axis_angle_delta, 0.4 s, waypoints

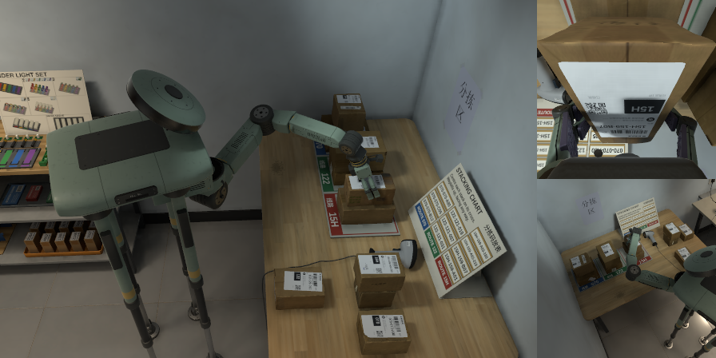R 842 -132 162, 40 -14 -90, 34 94 0, 95. Base. Camera -15 -1185 1438, 27 67 -69, 93 -38 -1

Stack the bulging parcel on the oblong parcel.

position: -0.1 -0.1 0.0; gripper: 11.1
base: 0.0 0.0 0.0
